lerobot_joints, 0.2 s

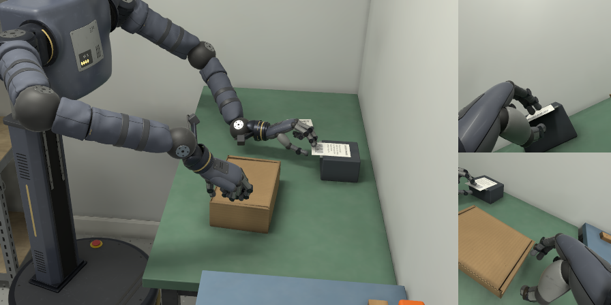R joints 92 46 -112 85 98 -29 21, 626 -177 932, -11 29 -95, 94 35 0, 56, tips 14 11 124, 24 82 125, 6 82 125, -10 41 66, -21 39 59. L joints 48 35 -84 71 -58 -55 138, 720 225 878, 86 -4 -51, -51 -16 -85, 24, tips 15 -26 124, 24 -65 125, 6 -65 125, -10 -40 67, -21 -39 59. Torso joints 723. Base. Camera 1111 -1336 1785, -33 80 -50, 92 39 2
{"right_j1.pos": 91.6, "right_j2.pos": 45.8, "right_j3.pos": -112.0, "right_j4.pos": 85.3, "right_j5.pos": 97.8, "right_j6.pos": -28.8, "right_j7.pos": 21.1, "right_grip.pos": 58, "right_thumb_x.pos": 14.5, "right_thumb_y.pos": 11.4, "right_thumb_z.pos": 124.3, "right_index_x.pos": 24.2, "right_index_y.pos": 82.3, "right_index_z.pos": 125.4, "right_middle_x.pos": 6.4, "right_middle_y.pos": 82.1, "right_middle_z.pos": 125.2, "right_ring_x.pos": -10.0, "right_ring_y.pos": 40.6, "right_ring_z.pos": 65.6, "right_little_x.pos": -21.2, "right_little_y.pos": 39.2, "right_little_z.pos": 59.2, "left_j1.pos": 48.3, "left_j2.pos": 34.7, "left_j3.pos": -83.6, "left_j4.pos": 71.2, "left_j5.pos": -58.3, "left_j6.pos": -55.0, "left_j7.pos": 138.2, "left_grip.pos": 25, "left_thumb_x.pos": 15.4, "left_thumb_y.pos": -26.3, "left_thumb_z.pos": 124.0, "left_index_x.pos": 23.8, "left_index_y.pos": -65.3, "left_index_z.pos": 125.3, "left_middle_x.pos": 6.5, "left_middle_y.pos": -64.8, "left_middle_z.pos": 125.2, "left_ring_x.pos": -9.7, "left_ring_y.pos": -40.4, "left_ring_z.pos": 66.6, "left_little_x.pos": -20.8, "left_little_y.pos": -38.9, "left_little_z.pos": 59.4, "t1.pos": 723.1, "forward.pos": 0.0, "left.pos": 0.0, "turn_left.pos": 0.0}

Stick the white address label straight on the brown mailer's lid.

{"right_j1.pos": 91.5, "right_j2.pos": 45.8, "right_j3.pos": -112.0, "right_j4.pos": 85.3, "right_j5.pos": 98.0, "right_j6.pos": -28.9, "right_j7.pos": 21.0, "right_grip.pos": 58, "right_thumb_x.pos": 14.7, "right_thumb_y.pos": 11.3, "right_thumb_z.pos": 124.3, "right_index_x.pos": 24.3, "right_index_y.pos": 81.8, "right_index_z.pos": 125.1, "right_middle_x.pos": 6.4, "right_middle_y.pos": 82.2, "right_middle_z.pos": 125.2, "right_ring_x.pos": -10.1, "right_ring_y.pos": 39.9, "right_ring_z.pos": 66.2, "right_little_x.pos": -21.3, "right_little_y.pos": 39.4, "right_little_z.pos": 58.9, "left_j1.pos": 49.4, "left_j2.pos": 33.1, "left_j3.pos": -83.3, "left_j4.pos": 66.9, "left_j5.pos": -59.0, "left_j6.pos": -52.6, "left_j7.pos": 140.1, "left_grip.pos": 18, "left_thumb_x.pos": 15.4, "left_thumb_y.pos": -29.3, "left_thumb_z.pos": 124.0, "left_index_x.pos": 23.8, "left_index_y.pos": -60.3, "left_index_z.pos": 125.3, "left_middle_x.pos": 6.5, "left_middle_y.pos": -59.8, "left_middle_z.pos": 125.2, "left_ring_x.pos": -9.8, "left_ring_y.pos": -40.4, "left_ring_z.pos": 66.8, "left_little_x.pos": -21.3, "left_little_y.pos": -38.9, "left_little_z.pos": 59.3, "t1.pos": 722.7, "forward.pos": 0.0, "left.pos": 0.0, "turn_left.pos": 0.0}
